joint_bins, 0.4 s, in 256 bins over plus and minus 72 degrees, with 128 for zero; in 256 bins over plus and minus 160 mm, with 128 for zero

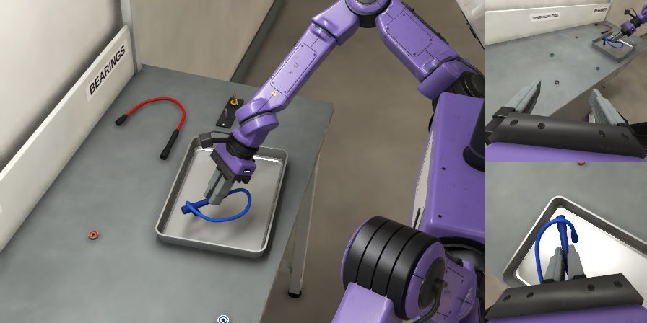R joints 119 36 40 109 84 30 14, 543 -111 922, 35 35 -87, 72 -70 1, 12. L joints 157 24 -65 111 95 -100 60, 356 498 1067, 63 -57 -53, -69 -72 -4, 94. Torso joints 776. Base. Camera 228 862 1985, 18 -71 -68, -96 -27 2

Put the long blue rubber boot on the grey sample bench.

126 112 134 128 101 145 183 1 128 128 128 128 128 128 128 255 128 128 128 128
